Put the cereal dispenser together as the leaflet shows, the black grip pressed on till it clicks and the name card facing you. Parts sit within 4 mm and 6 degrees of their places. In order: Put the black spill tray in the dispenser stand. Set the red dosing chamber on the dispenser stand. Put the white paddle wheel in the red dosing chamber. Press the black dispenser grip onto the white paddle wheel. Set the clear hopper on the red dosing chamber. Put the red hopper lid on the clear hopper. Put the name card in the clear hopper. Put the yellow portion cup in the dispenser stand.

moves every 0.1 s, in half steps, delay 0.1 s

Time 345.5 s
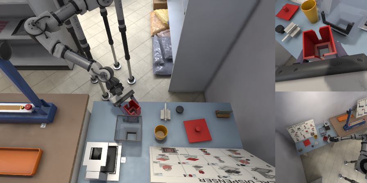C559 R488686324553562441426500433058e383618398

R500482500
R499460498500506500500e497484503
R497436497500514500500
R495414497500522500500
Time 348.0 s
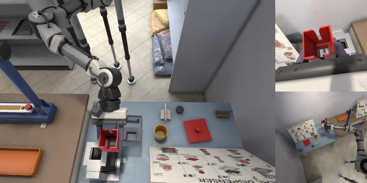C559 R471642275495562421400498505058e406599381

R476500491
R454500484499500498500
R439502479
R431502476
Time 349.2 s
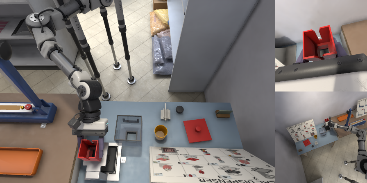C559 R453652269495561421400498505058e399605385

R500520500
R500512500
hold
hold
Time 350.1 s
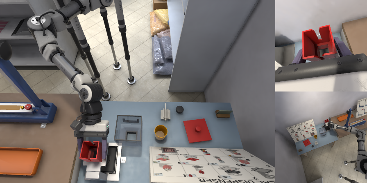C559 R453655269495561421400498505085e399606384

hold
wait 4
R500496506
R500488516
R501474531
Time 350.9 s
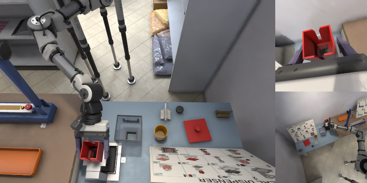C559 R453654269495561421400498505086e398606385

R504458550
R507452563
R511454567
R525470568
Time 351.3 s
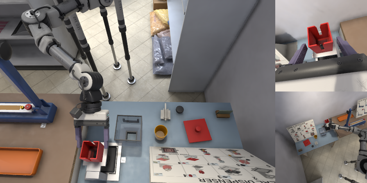C559 R454646280495560420400498505086e393600390

R546490571
R567510574
R579520575502502499500e520500483
R584528575e529506475
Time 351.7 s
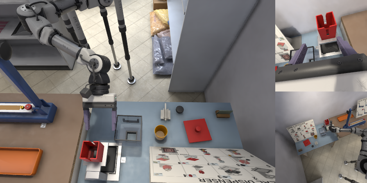C559 R464645294495560420400498505086e393599390

R586530574e537508470
R586536574500502500500e546514465
R586534574
R586536574
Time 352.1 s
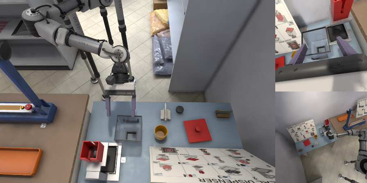C559 R481651309494560420400499506086e402601383

R583540574
R583546571502502499500
R582548569
R581554568
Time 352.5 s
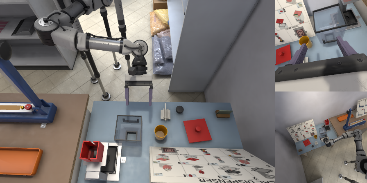C559 R498659324494560420400500507086e415607376

R579556566500502500500
R578558568
R578556568
R575552567501502502500e596538485
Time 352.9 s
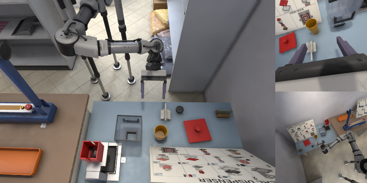C559 R514670337493560420400500508086e433617370

R568548563
R556538552
R537528536
R520514520
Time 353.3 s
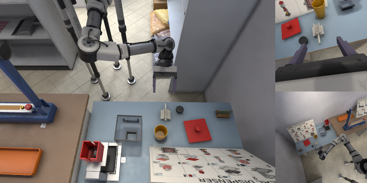C559 R527679349493560420400500509086e449623369

hold
hold
hold
hold
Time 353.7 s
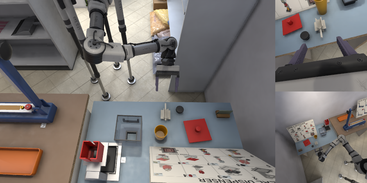C559 R528680350493560420400500509086e450624369

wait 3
R499504490500500500460
R497512481500500500460
R496522469500500500460
R495530461
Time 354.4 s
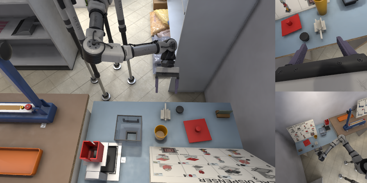C559 R528682347493560420400500509072e449624369

R495536454500500500461
R495540451
R496538456
R497534463
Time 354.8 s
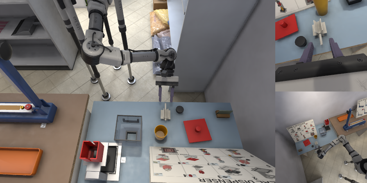C559 R527690337492560420400499509046e447627370

R498526473
R498518480
hold
hold
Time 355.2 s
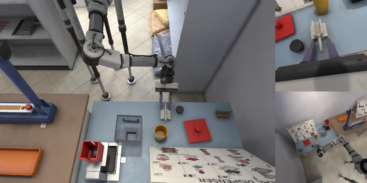C559 R527694333492560420400500509033e447628370

hold
hold
R500500500500498500468
hold
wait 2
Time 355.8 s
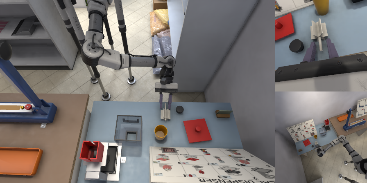C559 R527694333493560420400500508017e447628370

hold
hold
R500498500
R500488500
R499472498
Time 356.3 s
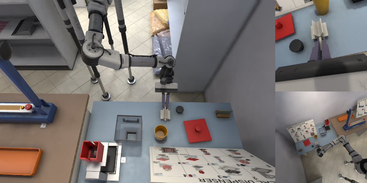C559 R527694333493560420400500508006e446628370

R493446492
R486422483
R471408470e458442497
R460404460500498500500e448436501
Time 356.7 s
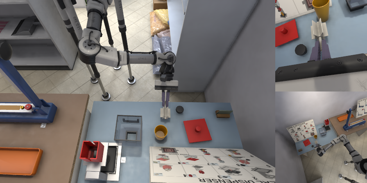C559 R525682331493560420400500508006e441620369

R454404453e440434505
R449406451
R445408450500498500500
R441414448498498501500
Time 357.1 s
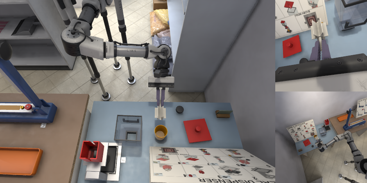C559 R515663322494560421400499507006e429607371

R437418443
R432424440
R425434438
R419444438500498500500e437468531
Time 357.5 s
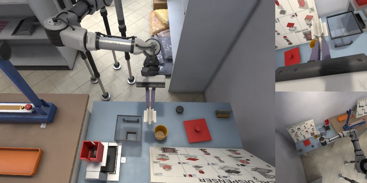C559 R502647311494560420400498506006e416599376

R413452438498498501500
R408460440
R406466441
R405468443
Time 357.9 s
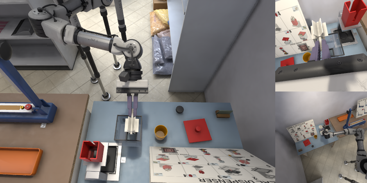C559 R484638299494560420400498505006e404596383

R410472449497498500500
R419478456e460494530
R440486468e477490520
R462490478e488494511
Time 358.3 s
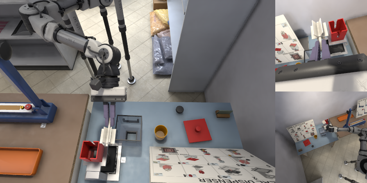C559 R467633289495560420400498504006e396594389

R484496490
hold
hold
R500500500
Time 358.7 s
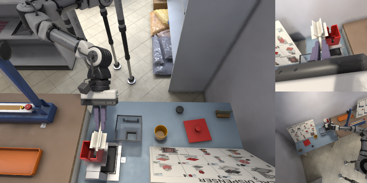C559 R464632287495560420400498504006e395594389

hold
R493502498501500502500
R485504495
R470508487
R455512479502500499500
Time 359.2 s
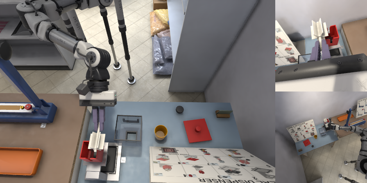C559 R461633286495560420400497504006e394595390

R455518479502502499500
R466524485
R485532492501500502500
R492536497
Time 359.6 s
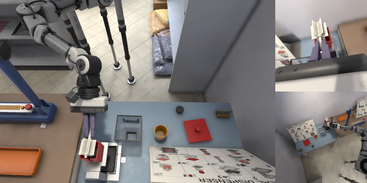C559 R454638283495561421400498505006e392598391

R499536498500500500500
R501536502
R501536502
R501538502
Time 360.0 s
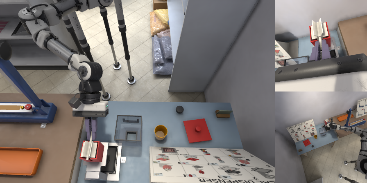C559 R454645283495561421400498505006e392602391

R500538500
R500538500
R500534500
R500530500
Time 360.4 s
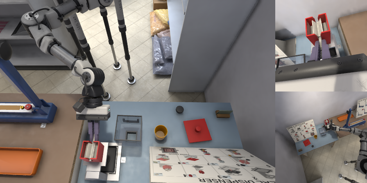C559 R454652283495561421400498505006e392607390

R500522500
R500510500
hold
hold
R500502500503500500540
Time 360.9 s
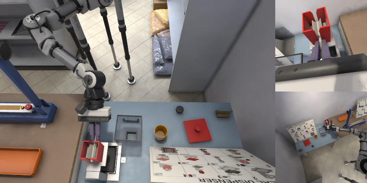C559 R454655283495561421400498505006e392608390

R500502500503500500540
R500504500500500500540
R500502500500500500540
R500500500500500500539
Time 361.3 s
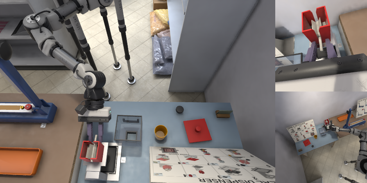C559 R454656283495561421400498505041e392609390

hold
hold
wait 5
R501498502
R501492510e498488501
